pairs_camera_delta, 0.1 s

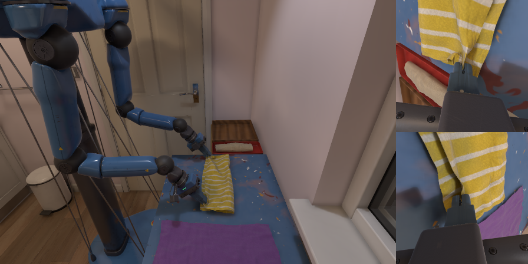R 22 277 845, 66 68 31, 74 -54 -39, 2. L 56 120 1127, 66 68 31, -74 54 39, 2. Base. Camera 1504, -5 -87 -48

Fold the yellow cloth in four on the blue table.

R: position x=-1 y=+5 z=+3 grip=+1 | L: position x=-1 y=+4 z=+2 rotation rx=+0.0 ry=+0.1 rz=+0.0 grip=+1 | base forward=+0 left=+0 turn_left=+0.0
